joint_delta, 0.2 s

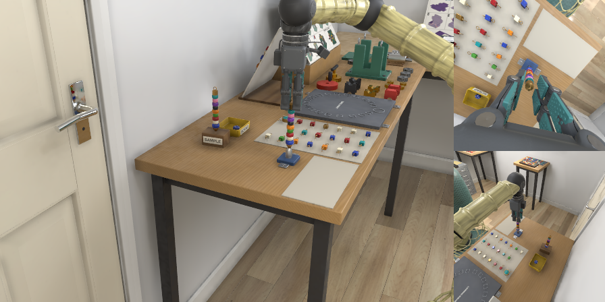R joints 119 49 83 111 113 97 -108, 648 -186 173, 0 0 -100, 17 99 0, 25. Torso joints 432. Base. Camera 740 942 569, 6 -90 -43, -100 -6 -1

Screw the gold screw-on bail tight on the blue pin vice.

R481502523500493512249500 B500500500
